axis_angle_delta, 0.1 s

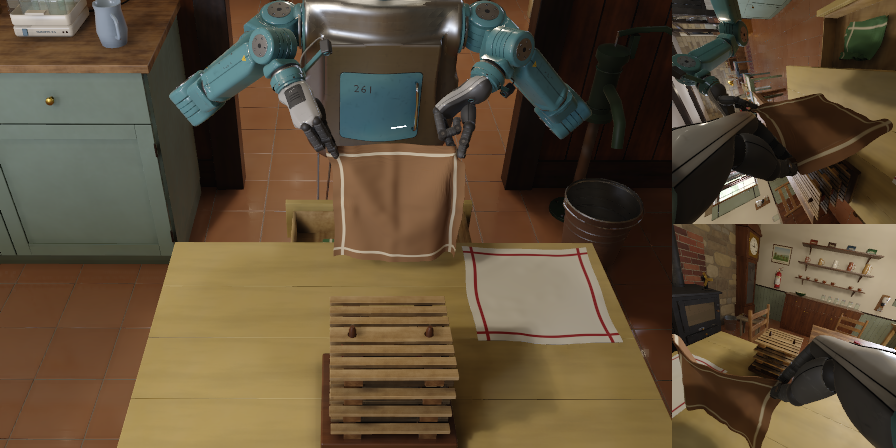R 586 -116 1095, 10 50 -86, 99 0 11, 0, tips 15 40 125, 16 53 126, 7 45 63. L 586 111 1093, 78 -1 -62, 10 99 12, 0, tips 14 -39 126, 17 -52 126, 7 -45 63. Base. Camera 1661 -116 1779, -78 0 -62, 0 100 0

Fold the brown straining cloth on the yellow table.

right position: -0.5 0.0 0.0; rotation: -0.61 -0.68 -0.41 1.2; thumb: 0.2 2.2 -0.9; index: 0.4 -2.1 -0.9; middle: 0.0 0.0 0.0
left position: -0.5 0.1 0.0; rotation: 0.71 -0.41 -0.58 7.8; thumb: 0.3 -2.3 -0.9; index: 0.3 2.0 -0.9; middle: 0.0 0.0 0.0
